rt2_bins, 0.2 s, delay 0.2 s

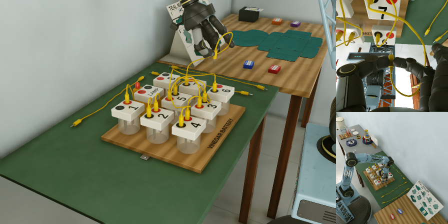R 506 -149 211, -49 3 -87, -8 -100 1, 5, tips 0 -16 158, 30 95 176, 0 12 161, -30 95 177. Base. Camera 215 894 598, 35 -80 -50, -92 -40 0

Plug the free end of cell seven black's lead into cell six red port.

0 127 129 109 128 128 107 255 128 128 128 128 128 128 128 128 128 128 128 128 128 128 128
